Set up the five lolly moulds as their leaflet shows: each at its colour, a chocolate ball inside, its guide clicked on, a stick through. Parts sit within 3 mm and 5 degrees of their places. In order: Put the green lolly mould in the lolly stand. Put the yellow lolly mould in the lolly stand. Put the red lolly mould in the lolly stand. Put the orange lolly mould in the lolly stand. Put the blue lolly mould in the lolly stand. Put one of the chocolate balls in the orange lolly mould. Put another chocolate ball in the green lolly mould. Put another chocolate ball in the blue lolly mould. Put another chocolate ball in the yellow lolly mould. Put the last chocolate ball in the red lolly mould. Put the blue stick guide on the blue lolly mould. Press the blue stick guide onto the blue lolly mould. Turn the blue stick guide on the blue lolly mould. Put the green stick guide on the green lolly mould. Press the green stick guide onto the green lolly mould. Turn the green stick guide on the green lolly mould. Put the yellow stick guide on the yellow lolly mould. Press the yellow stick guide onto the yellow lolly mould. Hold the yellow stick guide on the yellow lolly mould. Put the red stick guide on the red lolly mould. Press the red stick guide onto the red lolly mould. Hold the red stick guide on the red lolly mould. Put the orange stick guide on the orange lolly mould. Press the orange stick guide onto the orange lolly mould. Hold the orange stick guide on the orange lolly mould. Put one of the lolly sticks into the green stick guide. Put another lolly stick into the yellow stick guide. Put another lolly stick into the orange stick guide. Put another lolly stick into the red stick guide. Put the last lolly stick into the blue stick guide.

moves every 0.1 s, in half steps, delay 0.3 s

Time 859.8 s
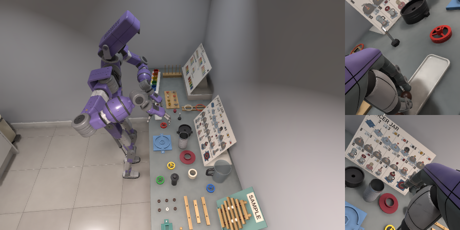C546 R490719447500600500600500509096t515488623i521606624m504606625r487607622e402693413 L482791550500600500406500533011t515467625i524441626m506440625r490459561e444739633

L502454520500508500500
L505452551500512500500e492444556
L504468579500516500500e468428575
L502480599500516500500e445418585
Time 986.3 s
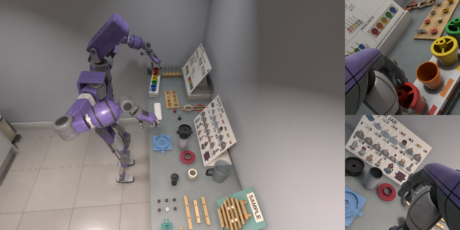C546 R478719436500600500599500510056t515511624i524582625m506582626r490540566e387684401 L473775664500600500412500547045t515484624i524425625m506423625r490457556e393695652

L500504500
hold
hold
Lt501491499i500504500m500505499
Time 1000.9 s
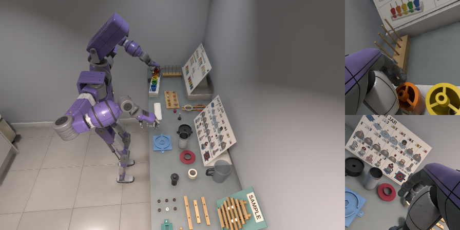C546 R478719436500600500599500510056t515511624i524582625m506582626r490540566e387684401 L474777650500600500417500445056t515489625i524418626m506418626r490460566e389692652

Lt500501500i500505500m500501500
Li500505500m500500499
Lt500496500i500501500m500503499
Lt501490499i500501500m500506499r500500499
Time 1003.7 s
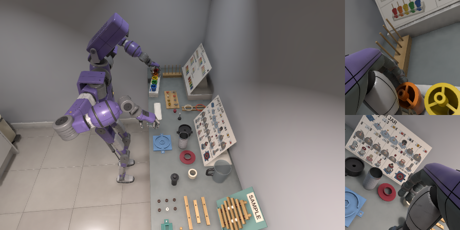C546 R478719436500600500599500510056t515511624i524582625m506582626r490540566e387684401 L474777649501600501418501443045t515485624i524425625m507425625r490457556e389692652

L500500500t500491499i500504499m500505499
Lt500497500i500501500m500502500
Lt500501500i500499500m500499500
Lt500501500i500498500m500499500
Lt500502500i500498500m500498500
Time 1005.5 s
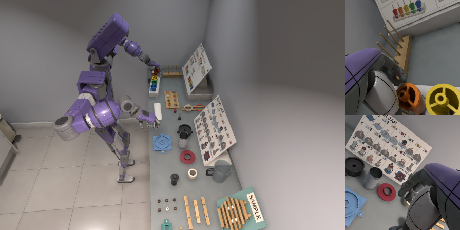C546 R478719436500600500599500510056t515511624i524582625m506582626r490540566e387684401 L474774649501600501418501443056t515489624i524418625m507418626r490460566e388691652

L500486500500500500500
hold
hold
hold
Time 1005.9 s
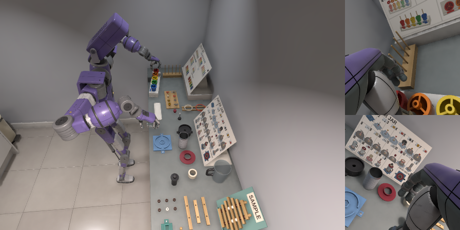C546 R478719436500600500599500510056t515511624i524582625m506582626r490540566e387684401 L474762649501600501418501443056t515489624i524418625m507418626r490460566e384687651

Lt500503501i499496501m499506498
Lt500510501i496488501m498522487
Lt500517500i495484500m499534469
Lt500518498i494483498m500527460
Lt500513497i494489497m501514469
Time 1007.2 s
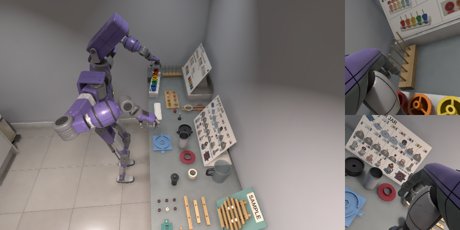C546 R478719436500600500599500510056t515511624i524582625m506582626r490540566e387684401 L474762650501600501418502443065t515507624i515396624m506456575r490460566e384688651

L595492547502492496500t500487500i500513500
L601490552502492496500t500486500i500513500e586532490
L601488552502490496500t500489500i500512500e590526484
L600486554502490496500t500491500i500512500e595522477
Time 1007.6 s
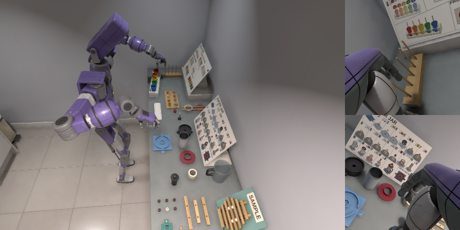C546 R478719436500600500599500510056t515511624i524582625m506582626r490540566e387684401 L489761657502600503421503439039t515489624i515413625m506457574r490460566e394693652

L599486552504490496500t500492500i500512500
L597486549504492496500t500501500i500503500
L588496544504492496500t501496499i501505499m500500499r500500499
L572504538502492496500t500498500i500503500m500499500r500499500
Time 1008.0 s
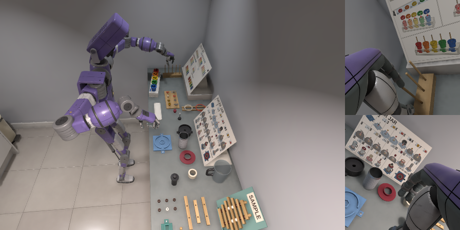C546 R478719436500600500599500510056t515511624i524582625m506582626r490540566e387684401 L510759667504600503425505434017t515475625i515429625m506457574r490460566e412699648

L549516528502494496500t500496500i500504500m500500501
L526524515504496496500t500497500i500503500m500500501r500500501
L511518507t500496499i500503499m500500499r500501500
L504508502t500499500i500501500m500500499
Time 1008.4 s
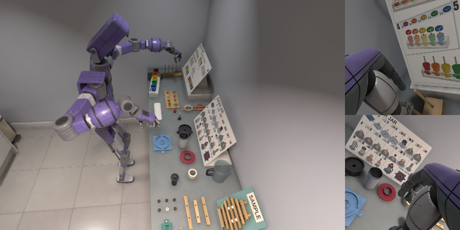C546 R478719436500600500599500510056t515511624i524582625m506582626r490540566e387684401 L526758675505600504429507430011t515472624i516435625m506456574r490460566e432703639

Lt500498500i500502500
Lt501494499i501506499m500500498r500499498
L502502500t500501500i500499500m500500501r500499500
L510504503i499498501r500500501
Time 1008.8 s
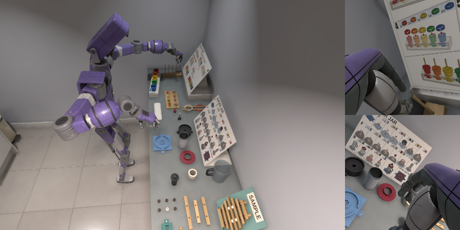C546 R478719436500600500599500510056t515511624i524582625m506582626r490540566e387684401 L529761677506600506430509429007t515469624i516437625m506456574r490460566e437705635

L518506504t499503501
L516512502
L506520501
L500530500
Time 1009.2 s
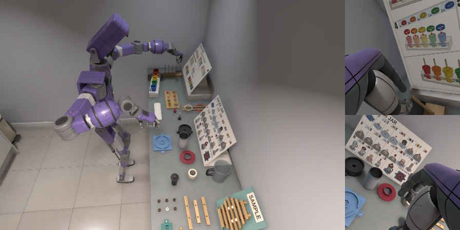C546 R478719436500600500599500510056t515511624i524582625m506582626r490540566e387684401 L530762677506600506430509429006t515469624i515438625m506457574r490460566e438705634

L498534500
L500530500
L500520502
hold
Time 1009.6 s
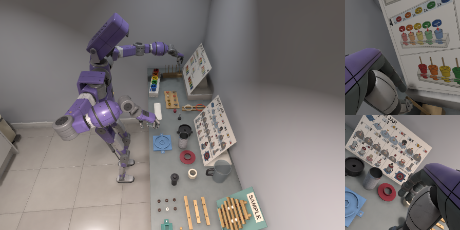C546 R478719436500600500599500510056t515511624i524582625m506582626r490540566e387684401 L531766677506600506430509429007t515469624i515437626m506456574r490460566e441707631

L500504500
hold
hold
Lt500496500i500505500
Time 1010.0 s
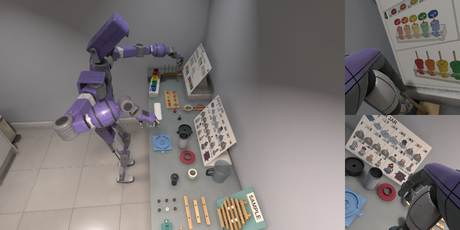C546 R478719436500600500599500510056t515511624i524582625m506582626r490540566e387684401 L531770677506600506430509429007t515469624i515437626m506456574r490460566e443709629

Lt500494500i501506500
Lt500494500i501507500
Lt500495500i501507500
Lt500495500i501506500
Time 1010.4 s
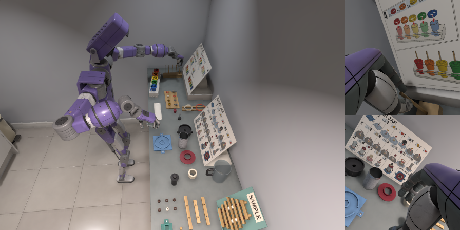C546 R478719436500600500599500510056t515511624i524582625m506582626r490540566e387684401 L531770677506600506430509429003t515467625i515440626m506456574r490460566e443709629

Lt500498499
L500498500m500500498r500500499
L500496500i500502499r500500498
L500490500t501496499m500500498
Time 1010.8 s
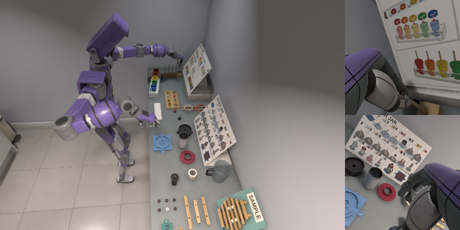C546 R478719436500600500599500510056t515511624i524582625m506582626r490540566e387684401 L531770677506600506430509429000t515463625i516446626m506456574r490460566e443709629

L500484500i500500499
L500482500
hold
hold
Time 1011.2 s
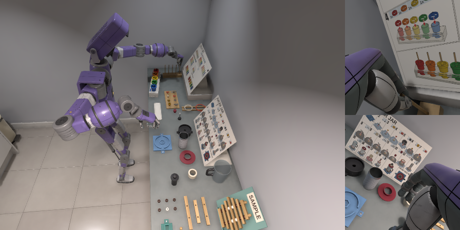C546 R478719436500600500599500510056t515511624i524582625m506582626r490540566e387684401 L531769677506600507430509429000t515465625i517448626m506456572r490460564e442708629

hold
L500474500
L498448496
L487436472500508500500e455468543
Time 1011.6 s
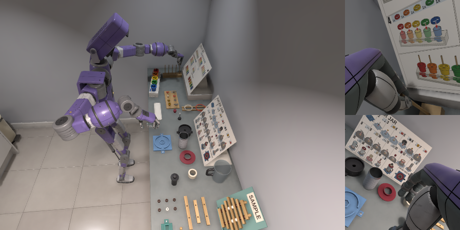C546 R478719436500600500599500510056t515511624i524582625m506582626r490540566e387684401 L531767677506600507430509429000t515465625i517448626m506456572r490460564e442707630

L472448444498518502500
L456460425498524502500
L448470413498526502500
L438476408500526502500
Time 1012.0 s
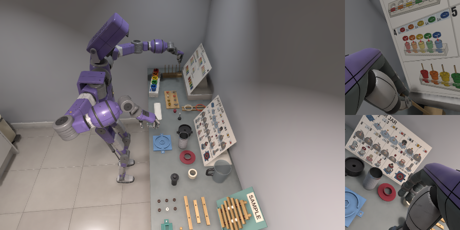C546 R478719436500600500599500510056t515511624i524582625m506582626r490540566e387684401 L530757674507600507427509432000t515465625i517448626m506456572r490460564e438704635

L434478412500524502500
L427480421498524502500
L420480428498526502500
L415478436498526504500
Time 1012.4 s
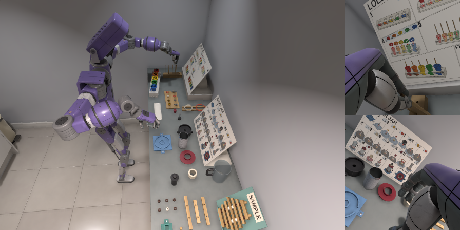C546 R478719436500600501599500510056t515511624i524582625m506582626r490540566e387684401 L519751657507600506417509445000t515465625i517448626m506456572r490460564e421700645

L412474440498526504500
L414470440498524502500
L417470436498524502500
L419468432498524502500
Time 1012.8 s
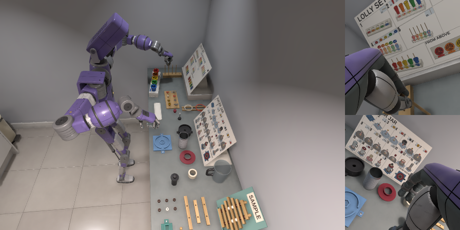C546 R478719436500600501599500510056t515511624i524582625m506582626r490540566e387684401 L502746643507600504408508461000t515465625i517448626m506456572r490460564e405695650

L423468431498524502500
L433476436498522502500
L446486445498520502500
L460500459498516502500
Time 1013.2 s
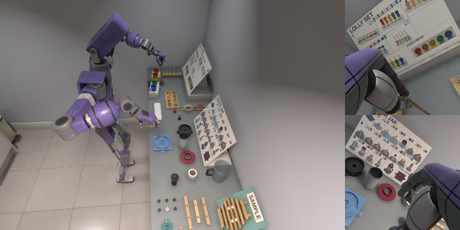C546 R478719436500600500599500510056t515511624i524582625m506582626r490540566e387684401 L485740630507600503403508476000t515465625i517448626m506456572r490460564e390689652

L473510473498512502500
L484512484498508502500
hold
hold
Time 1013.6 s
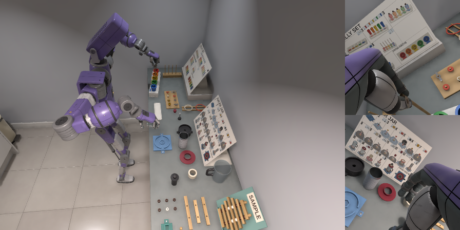C546 R478719436500600500599500510056t515511624i524582625m506582626r490540566e387684401 L475738620507600501401507488000t515465625i517448626m506456572r490460564e380685651

hold
L502506500500500504500
L504514500497500506500
L504520500
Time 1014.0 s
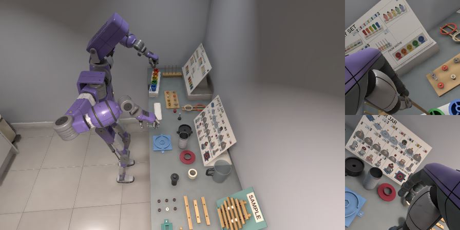C546 R478719436500600500599500510056t515511624i524582625m506582626r490540566e387684401 L473739619506600500401506491000t515465625i517448626m506456572r490460564e379684651

L502520502
L500514500
hold
hold
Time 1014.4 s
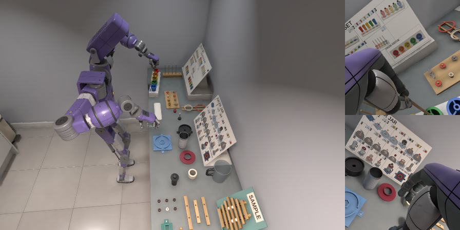C546 R478719436500600500599500510056t515511624i524582625m506582626r490540566e387684401 L474742619504600499401504491000t515465625i517448626m506456572r490460564e380685651

hold
L500502500
L500504502
L500508502
L500508500
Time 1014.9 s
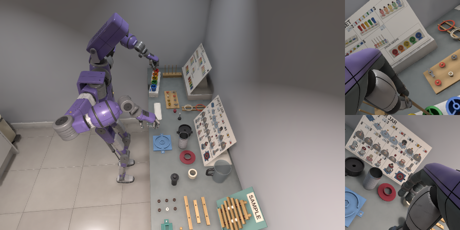C546 R478719436500600500599500510056t515511624i524582625m506582626r490540566e387684401 L474743619504600499401504491000t515465625i517448626m506456572r490460564e381685651

hold
hold
hold
L500516500
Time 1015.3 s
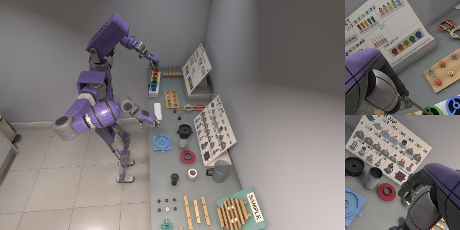C546 R478719436500600500599500510056t515511624i524582625m506582626r490540566e387684401 L474745619504600499401504491000t515465625i517448626m506456572r490460564e381685651

L500536500
L500552500
L500560500
L500562502
L498558500
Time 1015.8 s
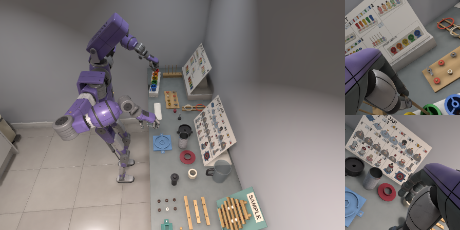C546 R478719436500600500599500510056t515511624i524582625m506582626r490540566e387684401 L474748619504600499401504491000t515465625i517448626m506456572r490460564e382686651

L498542500
L500526500
hold
hold
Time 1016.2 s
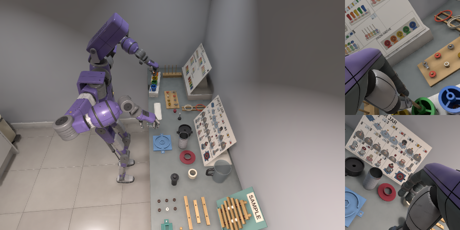C546 R478719436500600500599500510056t515511624i524582625m506582626r490540566e387684401 L474760619504600499400504491000t515465625i517448626m506456572r490460564e385688651

L500500500
hold
Lt501496499m500500499r500500499
Lt500499500m500500499r500500499
Lt500501500m500500501r500500501
Lt500501500i500498501m500500501r500500501
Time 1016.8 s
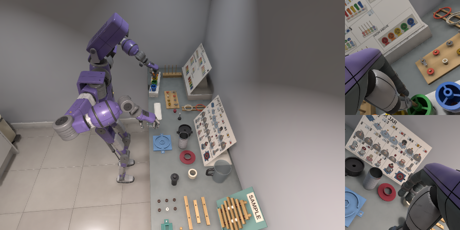C546 R478719436500600500599500510056t515511624i524582625m506582626r490540566e387684401 L474763619504600499401504491000t515465625i517448626m506456572r490460564e386689652

Lt500501500i499496501
Lt500501499i499495501
Lt501505499i499491500
Lt501506499i499488500m500500501r500500501
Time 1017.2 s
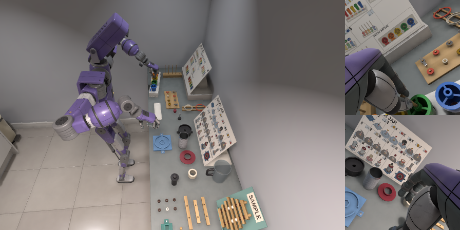C546 R478719436500600500599500510056t515511624i524582625m506582626r490540566e387684401 L474763619504600499401504491000t514468625i517449625m506456572r490460564e386689652

Lt500503500
Lt500499500i499496500m500500501r500500501
Lt500497500m500500501r500500501
L500498500
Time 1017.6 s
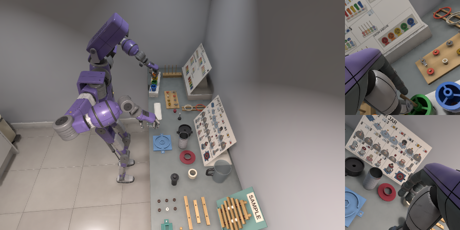C546 R478719436500600500599500510056t515511624i524582625m506582626r490540566e387684401 L474763619504600499401504491007t515471624i516441626m506456573r490460565e386689652

L500494500
L500470500t500499500
L500444500
L500430500
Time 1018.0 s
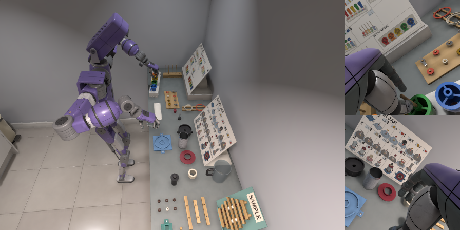C546 R478719436500600500599500510056t515511624i524582625m506582626r490540566e387684401 L474763619504600499401504491008t515470624i515437626m506456574r490460566e386689652

L500434500e482494498
L500456500
L500482500
hold
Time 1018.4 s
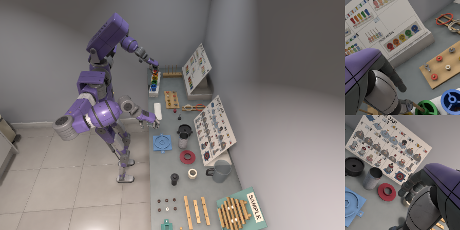C546 R478719436500600500599500510056t515511624i524582625m506582626r490540566e387684401 L474752619504600499401504491007t515469624i515437626m506456574r490460566e383687651

hold
L516502520500492500500
L532504540500484500500
L549508562502478498500
L562512576502476498500
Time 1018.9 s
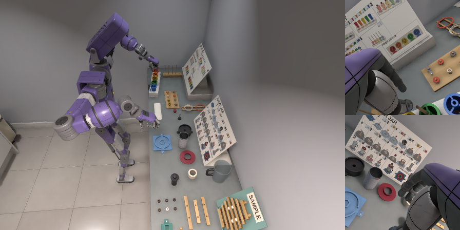C546 R478719436500600500599500510056t515511624i524582625m506582626r490540566e387684401 L474748619504600499401504491007t515469624i515437626m506456574r490460566e381687651

L569512584502472498500
L570510589502470498500
L570510591502470496500
L570510589502470496500
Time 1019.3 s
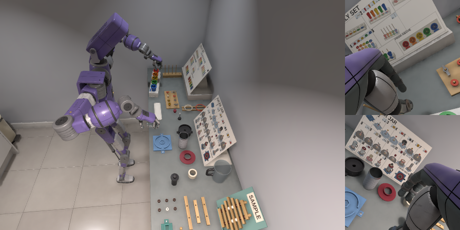C546 R478719436500600500599500510056t515511624i524582625m506582626r490540566e387684401 L483750630504600500403504477007t515469624i515437626m506456574r490460566e387689652

L572510589502470496500
L574508593502470498500
L572510591504470498500
L569512586504472496500
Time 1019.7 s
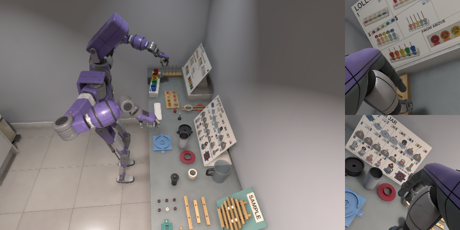C546 R478719436500600500599500510056t515511624i524582625m506582626r490540566e387684401 L497752648505600502410505458007t515469624i515437626m506456574r490460566e399694651

L562518578502474496500
L549524564502478496500e567514474
L533530542504482498500
L521530527504486498500
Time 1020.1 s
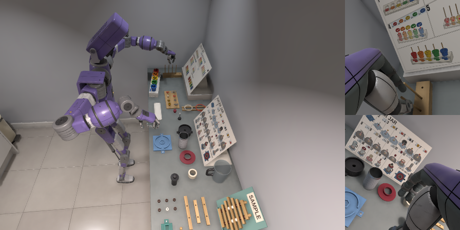C546 R478719436500600500599500510056t515511624i524582625m506582626r490540566e387684401 L512754666505600504420507440007t515469624i515437626m506456574r490460566e414699647

L511522511502492498500
hold
hold
hold
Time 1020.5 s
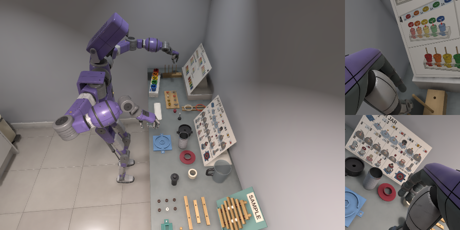C546 R478719436500600500599500510056t515511624i524582625m506582626r490540566e387684401 L519760675506600506429508430007t515469624i515437626m506456574r490460566e425702642

L508502503
L516506504
L516512502
L508518501
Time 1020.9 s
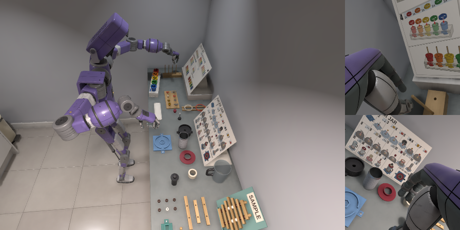C546 R478719436500600500599500510056t515511624i524582625m506582626r490540566e387684401 L520761676506600506430509429007t515469624i515437626m506456574r490460566e426703642

L500528502
L500536500
L500534500
L500522500
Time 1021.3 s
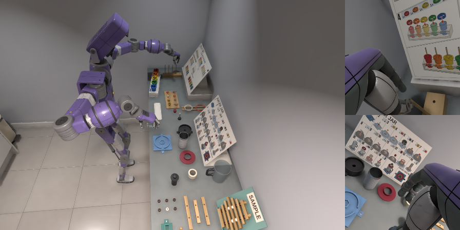C546 R478719436500600500599500510056t515511624i524582625m506582626r490540566e387684401 L522763676506600506430509429007t515469624i515437626m506456574r490460566e429704640

L500510500
hold
hold
L500500500t500497500i501505500
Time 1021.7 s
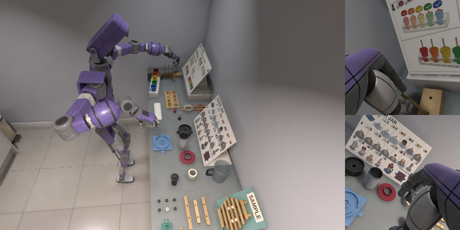C546 R478719436500600500599500510056t515511624i524582625m506582626r490540566e387684401 L522770677506600506430509429007t515469624i515437626m506456574r490460566e430707639

Lt500495500i501507500
Lt500495500i501507499
Lt500495500i501507499
Lt500496500i501506500
